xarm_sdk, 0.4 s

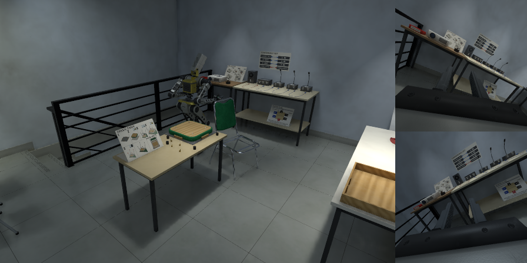R 311 -269 821, 99 7 12, 10 -96 -26, 38. L 311 269 820, 99 -7 12, -10 -96 26, 41. Base. Camera -2462 -2173 1720, 70 59 -40, 65 -76 0
right.set_servo_cartesian([311.3, -269.2, 820.6, -65.6, -73.4, -109.6])
right.set_gripper_position(295)
left.set_servo_cartesian([310.9, 269.0, 820.3, 64.5, -73.5, 110.7])
left.set_gripper_position(319)
base.move(0.0, 0.0, 0.0)

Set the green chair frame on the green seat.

right.set_servo_cartesian([310.9, -269.2, 820.8, -65.4, -73.4, -109.8])
left.set_servo_cartesian([310.5, 269.0, 820.4, 63.9, -73.5, 111.3])
base.move(47.3, 0.0, 0.2)
